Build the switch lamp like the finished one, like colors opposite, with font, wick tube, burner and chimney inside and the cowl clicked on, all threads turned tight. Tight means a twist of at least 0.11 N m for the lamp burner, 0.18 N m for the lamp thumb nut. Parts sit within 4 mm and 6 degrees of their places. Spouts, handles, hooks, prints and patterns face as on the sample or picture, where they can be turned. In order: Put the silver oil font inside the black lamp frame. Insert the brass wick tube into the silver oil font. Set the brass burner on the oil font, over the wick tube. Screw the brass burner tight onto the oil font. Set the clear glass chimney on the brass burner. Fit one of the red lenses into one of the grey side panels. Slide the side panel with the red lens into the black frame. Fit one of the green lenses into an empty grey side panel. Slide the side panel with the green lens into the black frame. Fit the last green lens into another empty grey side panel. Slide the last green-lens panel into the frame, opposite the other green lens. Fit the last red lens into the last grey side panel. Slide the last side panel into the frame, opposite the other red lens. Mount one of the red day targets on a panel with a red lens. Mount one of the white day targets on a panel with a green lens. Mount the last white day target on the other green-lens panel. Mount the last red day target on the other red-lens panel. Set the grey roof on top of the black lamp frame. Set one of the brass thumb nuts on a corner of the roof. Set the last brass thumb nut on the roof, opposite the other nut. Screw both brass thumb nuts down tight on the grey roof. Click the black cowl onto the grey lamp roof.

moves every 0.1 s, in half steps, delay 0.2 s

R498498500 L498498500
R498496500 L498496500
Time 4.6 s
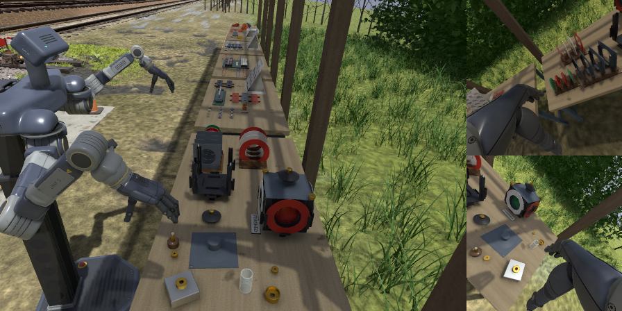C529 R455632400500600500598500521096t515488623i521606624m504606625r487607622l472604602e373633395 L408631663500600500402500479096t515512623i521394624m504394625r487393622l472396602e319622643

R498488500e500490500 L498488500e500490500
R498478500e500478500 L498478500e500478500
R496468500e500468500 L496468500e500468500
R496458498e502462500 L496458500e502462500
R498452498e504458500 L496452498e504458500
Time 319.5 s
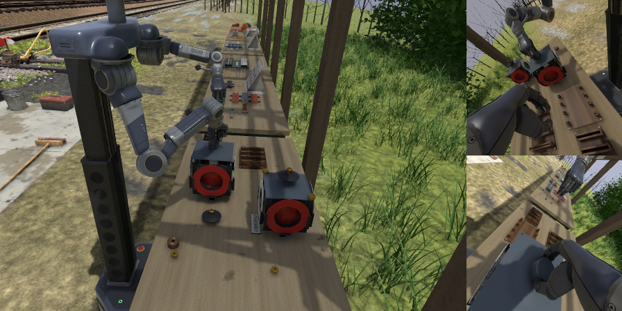C529 R488650541500600500515500599040t514520624i524575625m506574625r489543556l478542551e438632466 L484636636500600500485500599015t515468624i524438626m507438625r490460566l478461560e409570670

R498508498
R498508498500498500500
R498508498
R496508498
R496508498
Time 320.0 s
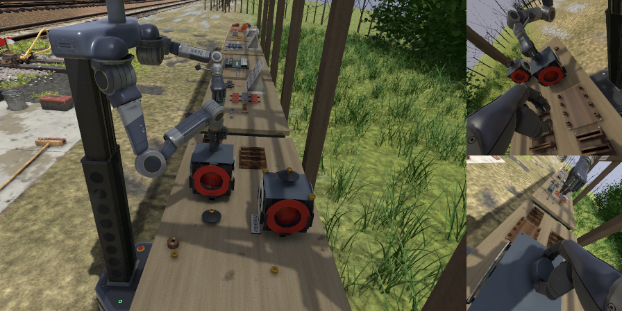C529 R488653541500600500513500599040t514520624i524575625m506574625r489543556l478542551e437633466 L484636636500600500485500599015t515468624i524438626m507438625r490460566l478461560e409570670

R498508498
R498508498
R496506498
hold
Rt504531491
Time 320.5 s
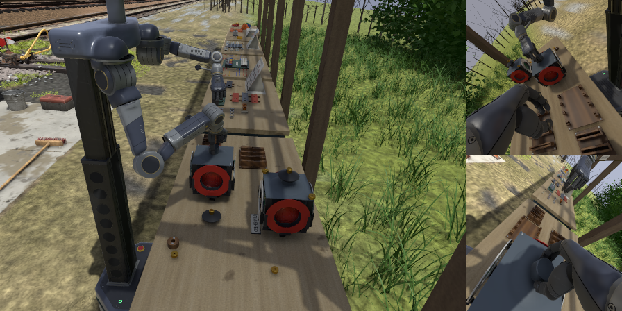C529 R488656541500600500513500599040t514519624i524575625m506574625r489543556l478542551e435634467 L484636636500600500485500599015t515468624i524438626m507438625r490460566l478461560e409570670

R498500496
hold
R498502496t502516497i499491499m500492498
R498500498t499500500i500499500m500499500
Rt500498500i500501500m500501500
Rt500498500i500503500m500503500
R498500496t500497500i500504500m500504500
Rt500492500i500508500m500508500r500499502l500499501
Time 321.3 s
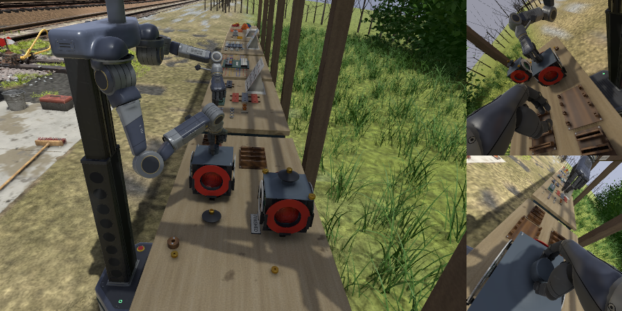C529 R488656541500600500513500599044t514517624i524576626m506576625r489543556l478542551e435634467 L484636636500600500485500599015t515468624i524438626m507438625r490460566l478461560e410570670

Rt500490500i500509500m500509500r501497503l501498505
Rt501493500i499505500m500506500r500498506l500499503
Rt501497500r500499504l501499506
R498488498r500500503l501499504
R498466498t500501500r500500502
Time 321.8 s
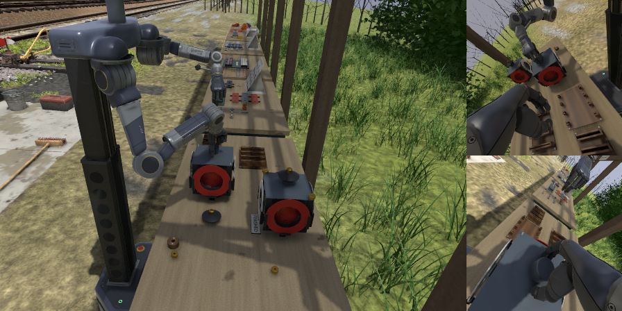C529 R488657541500600500513500599063t515508624i524586626m506586625r490540561l478540555e435634467 L484636636500600500485500599015t515468624i524438626m507438625r490460566l478461560e410570670

R498454498r500500502l500500502
R498454498r500500502
R496466498r500500502l500500501
R496482498r500500502
hold
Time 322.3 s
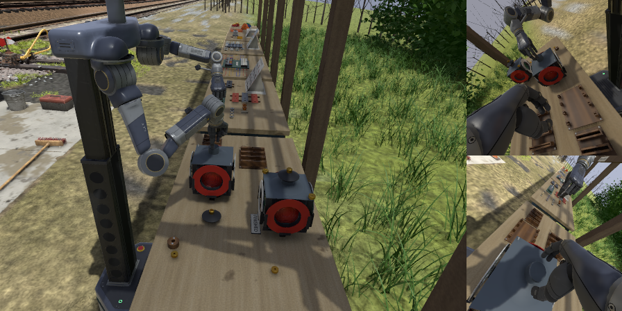C529 R488647541500600500513500599062t515508624i523585626m506586625r490540564l478540559e440632466 L484636636500600500485500599015t515468624i524438626m507438625r490460566l478461560e410570670

hold
R498500498
L498500498
R498498498 L498504498
Re512502494 L498508498e504510500
Re516508494 L498514498e504516500
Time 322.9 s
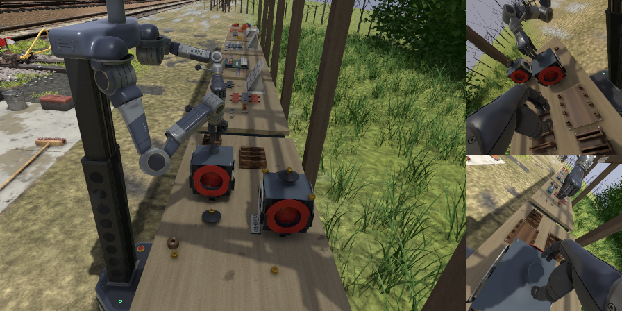C529 R488646541500600500513500599062t515508624i523585626m506586625r490540566l478539559e441631466 L484636636500600500485500599015t515468624i524438626m507438625r490460566l478461560e409570670

Re518512496 L498518498e504520500
Re520514498 L498522498e504524500
Re522516498 L498528498e502530500
Re526518499 L496532498e502536500
Re528520497 L496534498e502538500
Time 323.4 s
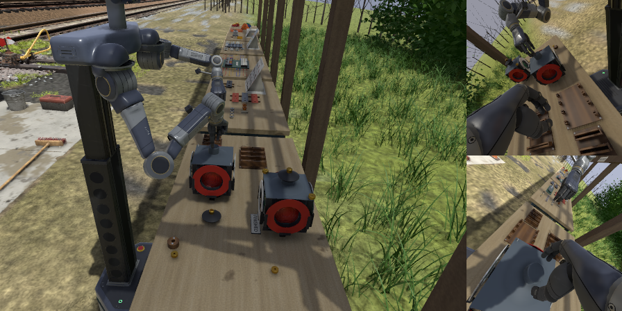C529 R488646541500600500513500599062t515508624i523585626m506586625r490540566l478539559e444634464 L484642636500600500485500599015t515468624i524438626m507438625r490460566l478461560e410574670

Re530520499 L498536498e504540500
Re530520499 L498538498e504542500
Re530520501 L498542498e504544500
R498498498e530518501 L498542498e504544500
Re530516501 L498540498e504542500
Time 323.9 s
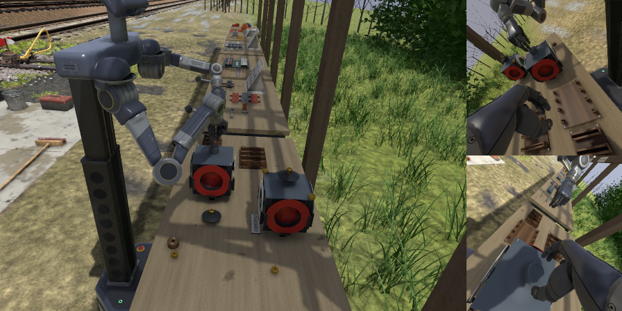C529 R488646541500600500513500599062t515508624i523585626m506586625r490540566l478539559e451639464 L484653636500600500485500599015t515468624i524438626m507438625r490460566l478461560e410585670

Re528516501 L496540498e502542500
Re526516503 L496540498e502542500
Re526516503 L498536498e504540500
Re526514503 L498534498e504536500
R498500498e522512502 L498530496e504532500
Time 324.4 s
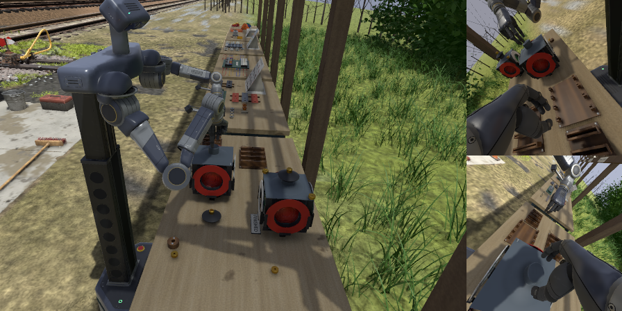C529 R488646541500600500513500599062t515508624i523585626m506586625r490540566l478539559e459644464 L484664636500600500485500599015t515468624i524438626m507438625r490460566l478461560e410596670

Re518510502 L498526496e504528500
Re514508502 L498522498e504524500
Re510506502 L496516498e502520500
L496512498e500516500
R496502498 L498508498
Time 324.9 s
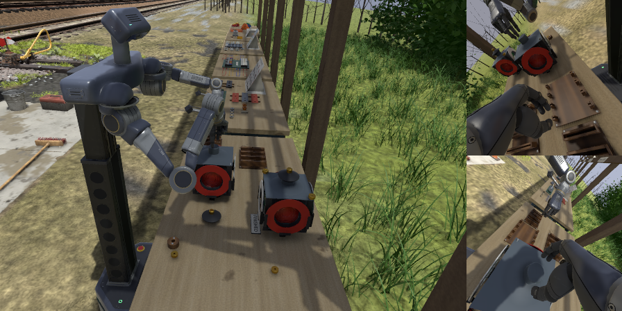C529 R488646541500600500513500599062t515508624i523585626m506586625r490540566l478539559e464648464 L484672636500600500485500599015t515468624i524438626m507438625r490460566l478461560e410605670

hold
hold
hold
R502482490500502500500t500505500i500496500m500495500
R506466480500506500500
R517474460500512500500i500496500m500495500
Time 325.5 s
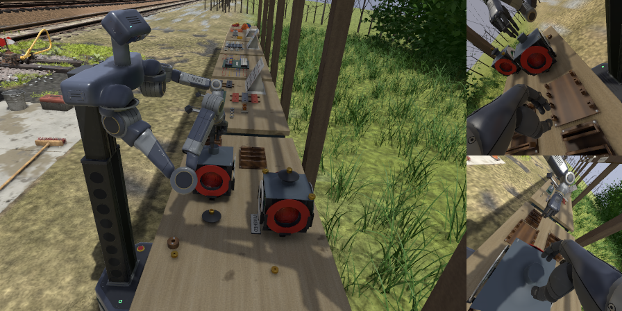C529 R488646541500600500513500599062t515508624i523585626m506586625r490540566l478539559e465648465 L484673636500600500485500599015t515468624i524438626m507438625r490460566l478461560e410607670

R529492439500520500500t500504500i500496500m501496500e485492456
R538506421500526500500t500508499m500496499e471494439
R544514409500528500500t500502500m500498500e459504441
R546516403500530500500t500508499i500495499m500495499r500500499
R546516405500530500500t500498501i500499500m500500501r500500501
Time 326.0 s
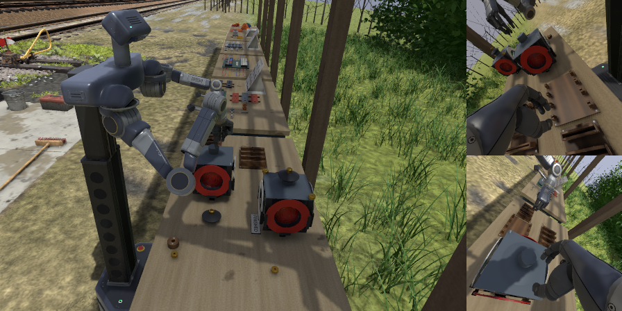C529 R495642529500600500527500596048t515516624i523579626m506578625r490540566l478539559e463645456 L484674636500600500485500599015t515468624i524438626m507438625r490460566l478461560e410607670

R546516405500530498500t500498500m500501500
R546516405500530498500r500500501
R546516405500532500500
R546516405498532500500
R548518405498530500500e478498478
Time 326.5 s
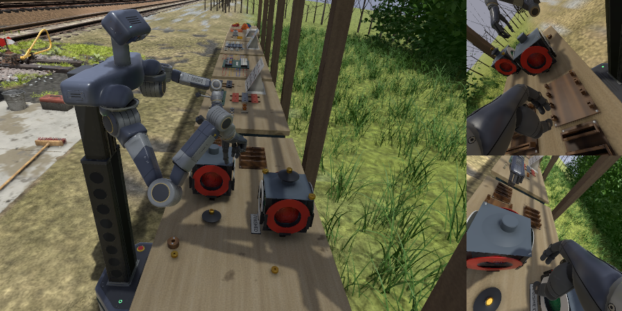C529 R508647503500600500553500585046t515516624i523578626m506578625r490540566l478539559e452649447 L484674636500600500485500599015t515468624i524438626m507438625r490460566l478461560e410607670

R548518405500530498500e480494478
R546516405500530498500
R546514405498530498500
R546516405498532500500
R546516405500532500500
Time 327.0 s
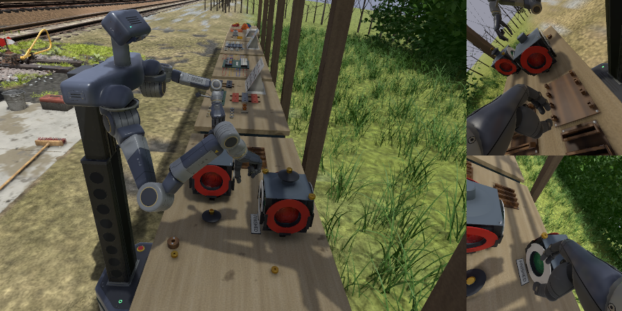C529 R521652477500600500575500566047t515516624i523578626m506578625r490540566l478539559e446649441 L484674636500600500485500599015t515468624i524438626m507438625r490460566l478461560e410607670

R546516405500530498500
R546516405498530498500
R546520407498532498500
R546528411500532498500
R542544419500530498500
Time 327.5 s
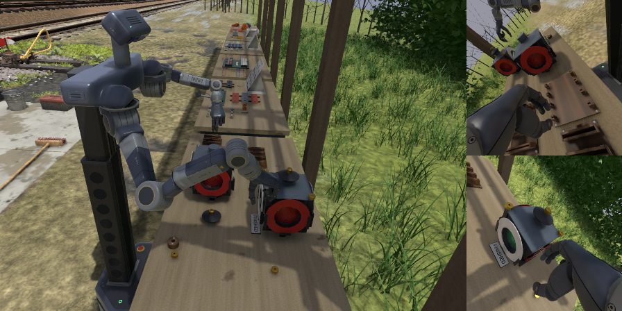C529 R535656451500600500591500541047t515516624i523578626m506578625r490540566l478539559e447645439 L484674636500600500485500599015t515468624i524438626m507438625r490460566l478461560e410607670

R537562427500530500500
R529580445498528500500
R519592462498524498500
R510602480498520498500
R504604492500516498500
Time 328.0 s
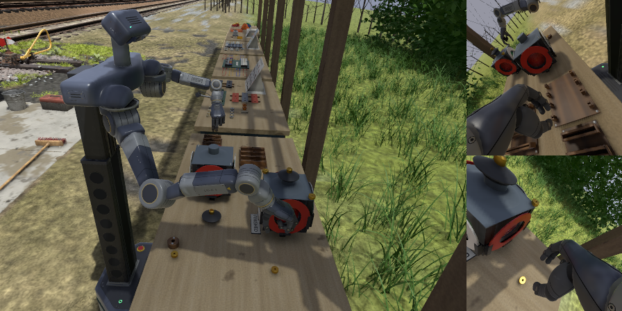C529 R546671430500600500599500514047t515516624i523578626m506578625r490540566l478539559e449644440 L484673636500600500485500599015t515468624i524438626m507438625r490460566l478461560e410607670

R500604500500512498500
R498596502500510498500
R498576502498508500500
R498552500
R498526500500502500500
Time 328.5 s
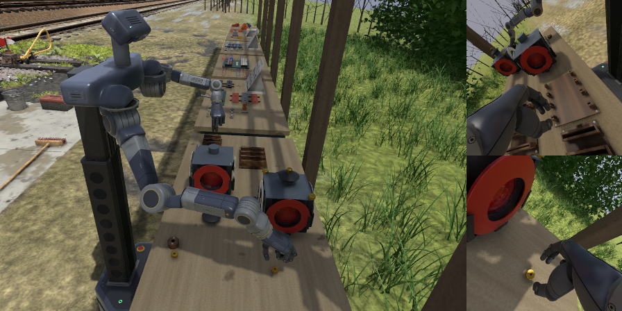C529 R547698427500600500600500500047t515516624i523578626m506578625r490540566l478539559e447653446 L484673636500600500485500599015t515468624i524438626m507438625r490460566l478461560e410607670

hold
hold
hold
hold
L498498500
R498498502
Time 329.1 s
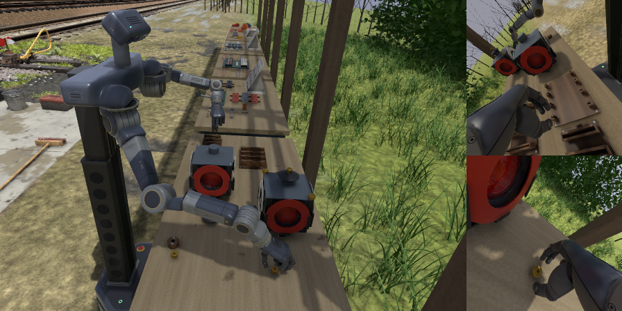C529 R547706427500600500600500497047t515516624i523578626m506578625r490540566l478539559e447654448 L484674636500600500485500599015t515468624i524438626m507438625r490460566l478461560e410607670

hold
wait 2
R498506500t500509500i500491500m500492500e500498496
R498514500t500512500i500488500m500488500e500498498
R498518500t500512500i500487500m500488500
R498520502t500510500i500488500m500488500
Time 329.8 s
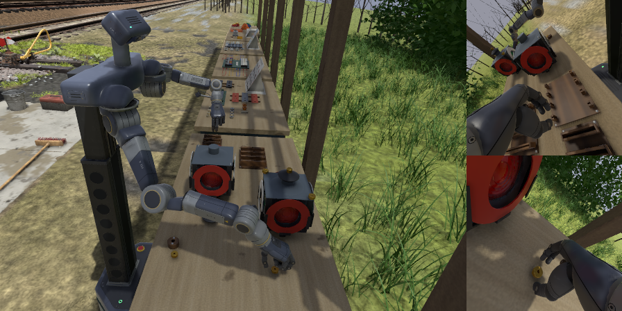C529 R547706427500600500600500497044t515517624i523576626m506576625r490540566l478539559e447655448 L484673636500600500485500599015t515468624i524438626m507438625r490460566l478461560e410607670

R498514500t500508500i500494500m500495500
R498508500t500499500i500498499m501500500
Rt501509497i499495498m500498498r500500498l501500499
Rt502518493i499490496m500492496r500500497l501500497
Rt503525491i498488496m499489495
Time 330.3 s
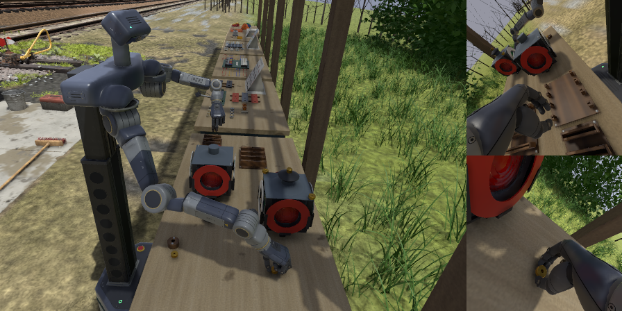C529 R547710427500600500600500497020t515528625i524563626m506564626r490540566l478539559e447655448 L484673636500600500485500599015t515468624i524438626m507438625r490460566l478461560e410607670

Ri498488496r500500497
Rt503524492i498487496m499489496r500500497l501500498
Ri498487496l501501498
Rr500500497l500500498
Rl500500498
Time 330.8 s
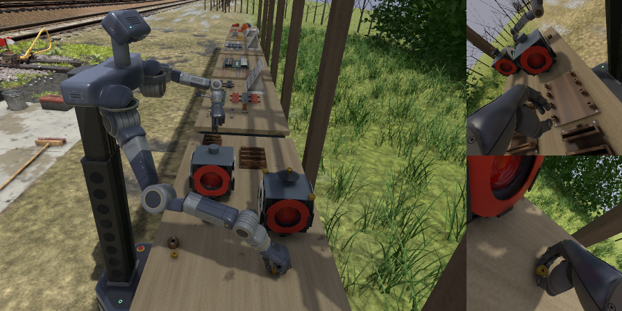C529 R547710427500600500600500497017t515530624i524561625m506563624r490540562l479539556e447655448 L484673636500600500485500599015t515468624i524438626m507438625r490460566l478461560e410607670

R498492500r500501497l500500498
R498482500
R498472498r500501498l500501498
R498468498
R498476500r500501498
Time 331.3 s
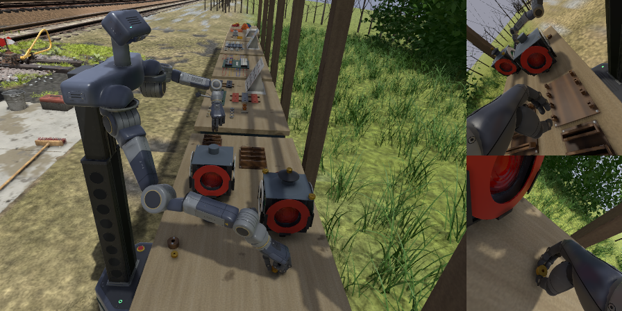C529 R547708427500600500600500497017t515530624i524561626m506563625r490541558l479540553e447655448 L484673636500600500485500599015t515468624i524438626m507438625r490460566l478461560e410607670

hold
Rr499501499l500501499
hold
R498498500
R496492500i497487495r500502499e500492498 L498492500e504492500
R496480500e500480498 L498480500e504480500
R498466500e502466500 L496468500e504468500
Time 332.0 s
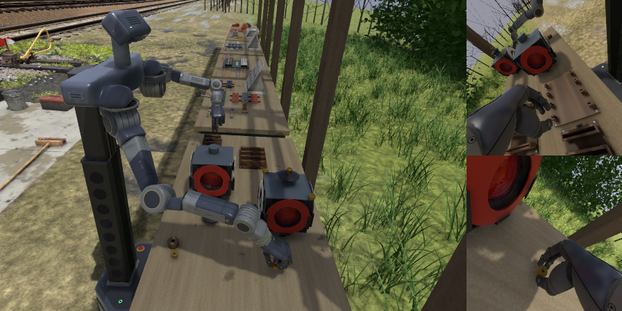C529 R547705427500600500600500497017t515530624i524561626m506563625r490542556l478542551e447654447 L484673636500600500485500599015t515468624i524438626m507438625r490460566l478461560e410607670

R498456500e502458500 L496456498e504462500
R498446500e502456498 L498448498e502456500
R498452500e502458498 L498452500e504458500
R498458500e502460500 L498458500e504462500
R498464500e502462502 L498462500e504464500
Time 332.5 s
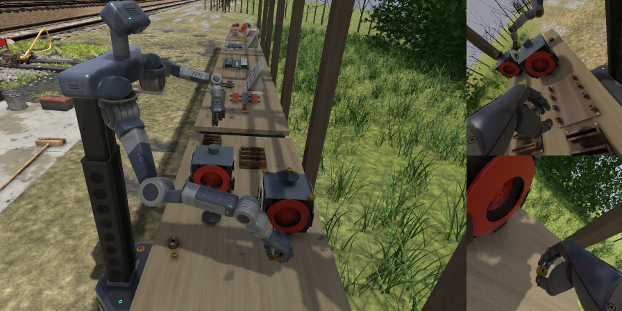C529 R547695427500600500600500497017t515530624i524561625m506562625r490543555l478542551e446646447 L484664636500600500485500599015t515468624i524438626m507438625r490460566l478461560e409598670

R498464500e502462502 L498466500e504466500
R498462500e502462502 L498464498e504464500
R498462500e502460500 L498462498e504464500
R498462500e502460500 L496460500e504464500
R498460500e502460500 L496462500e504464500
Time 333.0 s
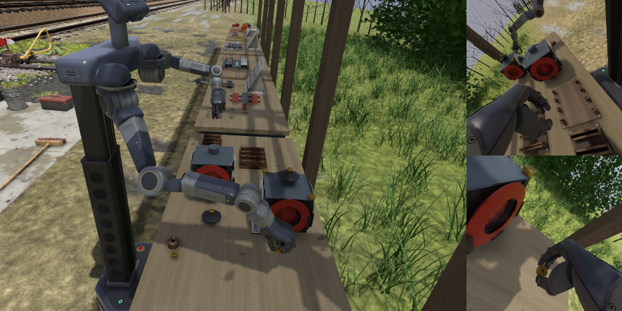C529 R547684427500600500600500497017t515530624i524561625m506562625r490543555l478542551e447636447 L484653636500600500485500599015t515468624i524438626m507438625r490460566l478461560e409587670

R496460500e502460502 L498462500e504464500
R496458500e502458502 L498460500e506460500
R498458500e502456500 L498458500e504458500
R498460500e502458500 L498460500e504460500
R498468500e502460502 L498468498e506464500
